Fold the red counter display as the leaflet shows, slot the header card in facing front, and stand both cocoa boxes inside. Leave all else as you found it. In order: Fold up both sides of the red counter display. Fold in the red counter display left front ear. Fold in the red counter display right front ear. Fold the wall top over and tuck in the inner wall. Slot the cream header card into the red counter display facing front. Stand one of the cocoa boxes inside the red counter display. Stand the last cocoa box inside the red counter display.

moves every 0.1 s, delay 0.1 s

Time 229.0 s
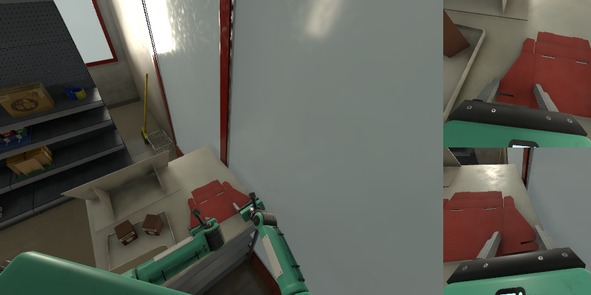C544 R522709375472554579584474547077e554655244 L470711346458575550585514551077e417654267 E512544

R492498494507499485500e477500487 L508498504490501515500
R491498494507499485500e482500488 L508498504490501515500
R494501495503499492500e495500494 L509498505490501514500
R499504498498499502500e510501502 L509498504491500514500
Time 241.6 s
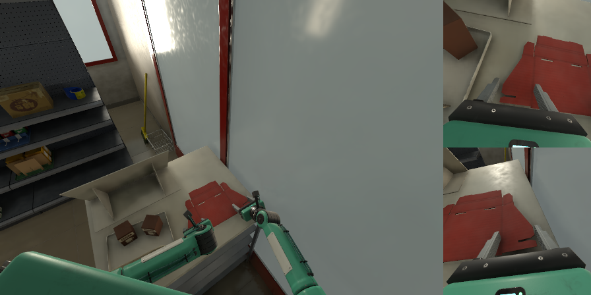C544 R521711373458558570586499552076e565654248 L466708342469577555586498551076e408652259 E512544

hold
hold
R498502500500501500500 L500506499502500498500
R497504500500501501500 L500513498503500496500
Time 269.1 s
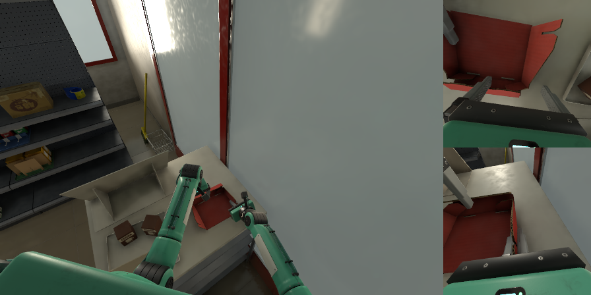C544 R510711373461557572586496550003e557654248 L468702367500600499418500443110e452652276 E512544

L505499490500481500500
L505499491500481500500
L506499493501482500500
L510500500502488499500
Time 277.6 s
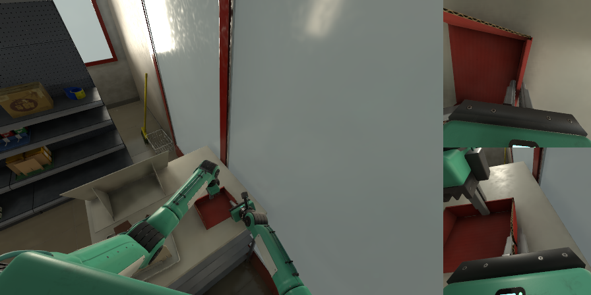C544 R510711373461557572587496550003e557654248 L483712381499600500450500586008e441643300 E512544

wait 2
L500501504
L498503508500499500510
L496505510500499500508
L495507510
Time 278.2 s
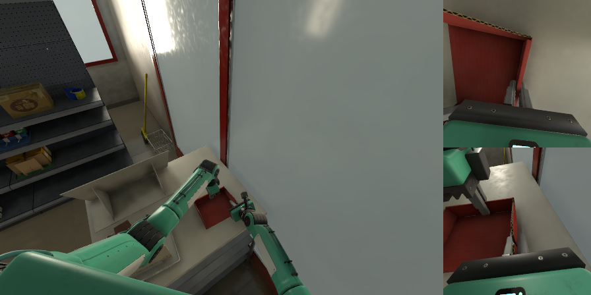C544 R510711374462557573587495549003e555654248 L483713384499600499450500587020e441642303 E512544

L496505506501499500500
hold
L496504504
hold
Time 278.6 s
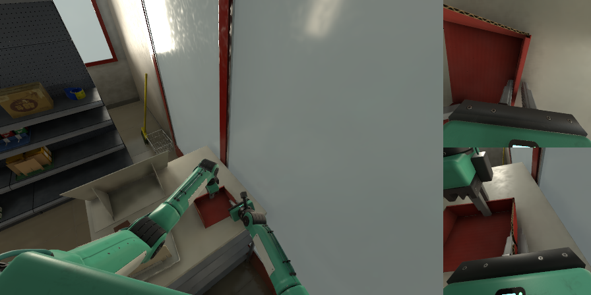C544 R510712375462557573587495548003e554654249 L483714384500600499450501587020e442641303 E512544

L496504503501499501506
hold
L495503504501497501510
L493503504501490501508
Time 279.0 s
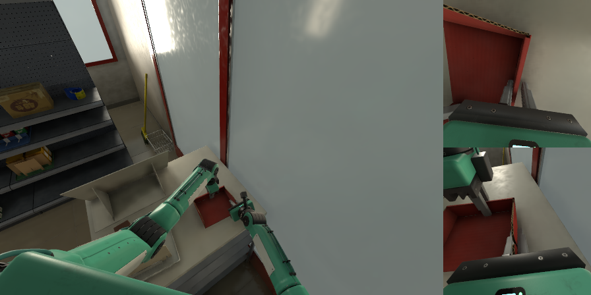C544 R510711374462557573587495549003e555654248 L482714385500600499448501586031e442641303 E512544

L491502503501484501514
L489501502502480502500
L487500502502479502519
L488500500501478501500
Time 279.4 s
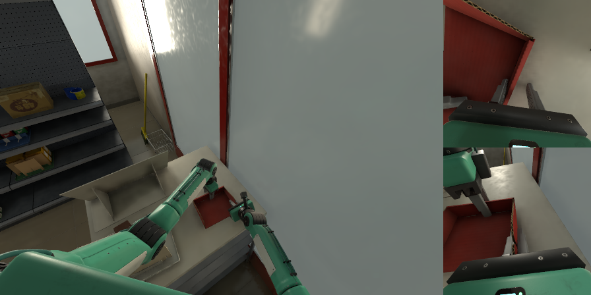C544 R509711374461557573587496549003e556654248 L479714385500600500428500569051e442642301 E512544

L488500498501479502510
L486500499502479502500
L488500497501479502510
L486499497501478502500
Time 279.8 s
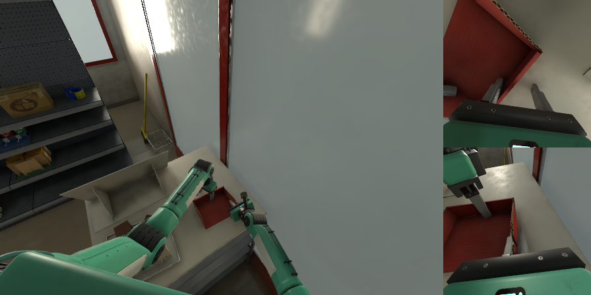C544 R509711374461557573587496550003e556654248 L476714384499600500413499549074e441644299 E512544

L488499495501479503509
L486499495501479503500
L487500493501479502509
L486499493501478502500
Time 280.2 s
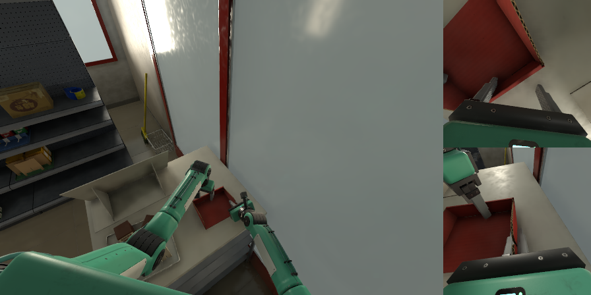C544 R509711374461557572586496550003e556654248 L472713381498600500402498519096e442646295 E512544

L488499492500479502506
L488499492500479502500
L490499491501478502496
L492499491501478502500
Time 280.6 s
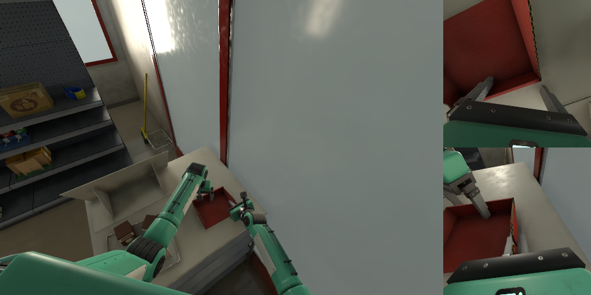C544 R509711374461557572586496550003e556654248 L470713377498600499400498495103e443648289 E512544

L493499491501478502495
L495499492500477502500
L497499492500477501496
L498499493500477501500
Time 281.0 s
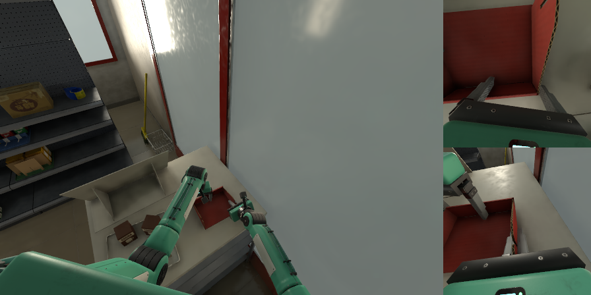C544 R508711374461557573587496550003e555654248 L470713373498600498405497468098e446650285 E512544

L498499494500478502484
L499500498500485502500
L500500503501492501487
L501501506
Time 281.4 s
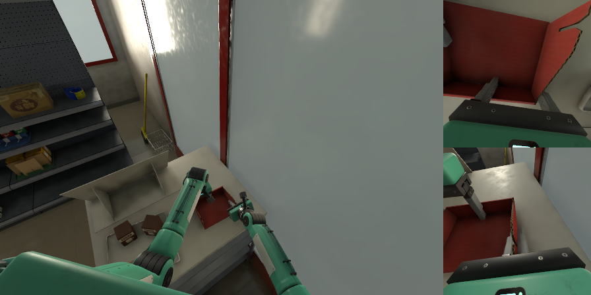C544 R509711374461556573587496549003e555654248 L472713372498600498412497452074e450650283 E512544

L502501506
hold
hold
L500500503500496501507
hold
